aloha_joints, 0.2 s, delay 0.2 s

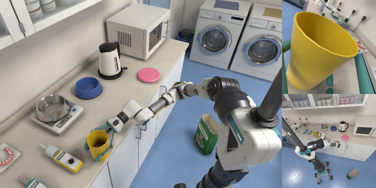R joints 15 50 -32 124 32 -26 107, 643 -123 970, 76 60 -26, 62 -79 0, 46, tips 0 -74 201, 8 5 199, -3 5 199. Torso joints 352. Base. Camera 439 397 1798, -6 -73 -68, -100 7 1
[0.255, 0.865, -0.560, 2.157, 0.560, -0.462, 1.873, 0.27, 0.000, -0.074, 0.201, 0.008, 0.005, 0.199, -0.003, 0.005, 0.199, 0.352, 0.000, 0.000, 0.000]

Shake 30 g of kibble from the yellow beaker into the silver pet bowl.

[0.257, 0.868, -0.560, 2.158, 0.563, -0.461, 1.873, 0.19, 0.000, -0.052, 0.203, 0.015, 0.004, 0.198, 0.007, -0.012, 0.192, 0.352, 0.000, 0.000, 0.000]
